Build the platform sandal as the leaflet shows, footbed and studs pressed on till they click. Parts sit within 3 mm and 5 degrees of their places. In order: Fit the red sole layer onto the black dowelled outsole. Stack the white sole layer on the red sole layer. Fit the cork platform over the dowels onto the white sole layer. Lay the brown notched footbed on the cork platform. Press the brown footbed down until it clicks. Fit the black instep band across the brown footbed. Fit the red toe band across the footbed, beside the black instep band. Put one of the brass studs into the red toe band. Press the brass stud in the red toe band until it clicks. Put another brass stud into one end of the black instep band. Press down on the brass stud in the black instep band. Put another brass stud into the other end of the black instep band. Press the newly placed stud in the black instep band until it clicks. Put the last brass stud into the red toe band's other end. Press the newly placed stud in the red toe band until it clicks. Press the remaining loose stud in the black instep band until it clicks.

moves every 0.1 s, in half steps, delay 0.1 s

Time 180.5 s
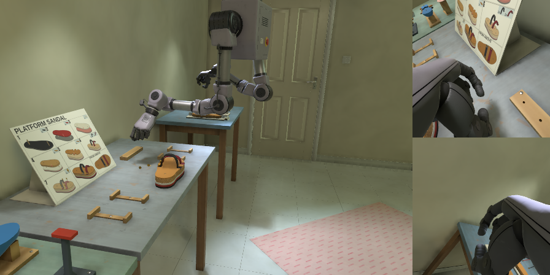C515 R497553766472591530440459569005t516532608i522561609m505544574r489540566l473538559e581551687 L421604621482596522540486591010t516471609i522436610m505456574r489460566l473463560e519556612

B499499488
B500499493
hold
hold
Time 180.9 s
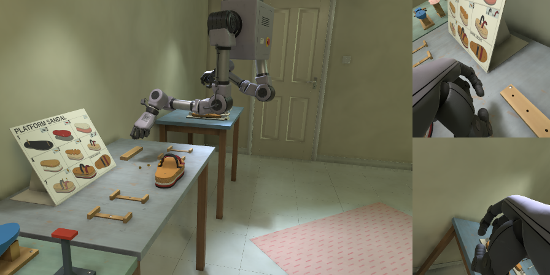C515 R502553768474591531443459571005t516532608i522561609m505544574r489540566l473538559e583551685 L420604626483596523544486589010t516471609i522436610m505456574r489460566l473463560e518556613

L501498498
L502490494495498496500
L506480489490498490500
L512474479483496483500
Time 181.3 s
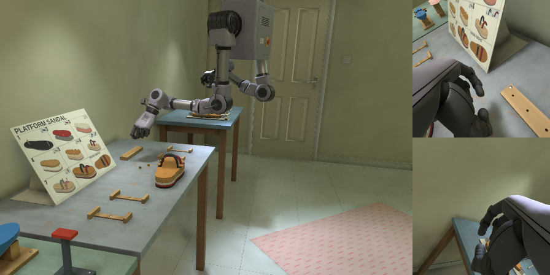C515 R502553768474591531443459571005t516532608i522561609m505544574r489540566l473538559e583551685 L421604625484596522543487589010t516471609i522436610m505456574r489460566l473463560e518556613

L519476467479494478500
L524488458476494475500
L527502455475494474500
L526522456475494474500
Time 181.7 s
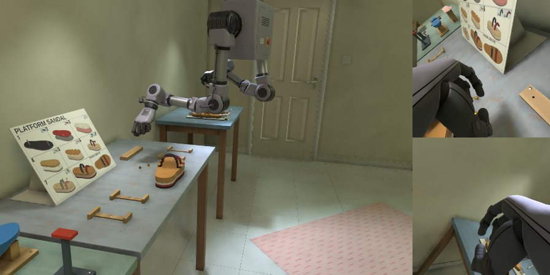C515 R502553768474591531443459571005t516532608i522561609m505544574r489540566l473538559e583551685 L425599619497600508539494592010t516471609i522436610m505456574r489460566l473463560e514556613

L520536462475494474500
L517546470475494474500
L513552477473494476500
L510558482473494476500
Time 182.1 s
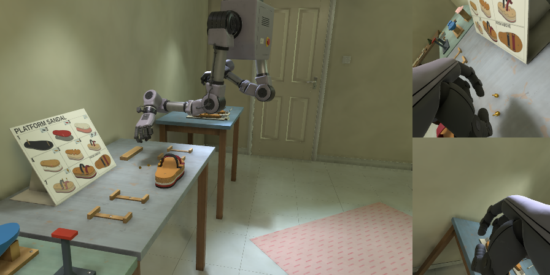C515 R502553768474591531443459571005t516532608i522561609m505544574r489540566l473538559e583551685 L430606610516598490534504594010t516471609i522436610m505456574r489460566l473463560e509556613

L506562487476494475500
L506564489478494477500
L508564491481494479500
L510554490487498487500
